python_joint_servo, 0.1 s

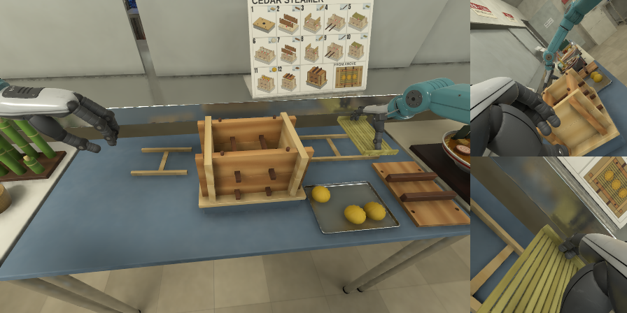R joints 108 54 -118 59 96 -37 9, 659 -486 83, 0 -6 -100, 100 -4 0, 96, tips 14 -28 112, 22 128 109, 5 127 110. L joints 87 67 -63 101 133 -63 -52, 484 214 256, 7 -40 -91, -17 90 -41, 23, tips 15 -28 125, 24 -66 125, 6 -66 125. Torso joints 242. Base. Head -5 45. Camera 176 -8 499, 71 -7 -70, -9 -100 0
right.servo_j([1.879, 0.938, -2.054, 1.036, 1.674, -0.649, 0.164])
right.gripper.move(0.096)
right.move_thumb(0.014, -0.028, 0.112)
right.move_index(0.022, 0.128, 0.109)
right.move_middle(0.005, 0.127, 0.110)
left.servo_j([1.527, 1.175, -1.106, 1.768, 2.328, -1.105, -0.904])
left.gripper.move(0.023)
left.move_thumb(0.015, -0.028, 0.125)
left.move_index(0.024, -0.066, 0.125)
left.move_middle(0.006, -0.066, 0.125)
torso.move(0.242)
base.move(0.000, 0.000, 0.000)
head.move(-0.095, 0.778)

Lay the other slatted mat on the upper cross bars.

right.servo_j([2.010, 0.958, -2.063, 1.076, 1.693, -0.760, 0.137])
right.move_thumb(0.017, -0.057, 0.083)
right.move_index(0.022, 0.142, 0.097)
right.move_middle(0.004, 0.149, 0.096)
left.servo_j([1.528, 1.175, -1.106, 1.770, 2.327, -1.105, -0.903])
head.move(-0.096, 0.779)
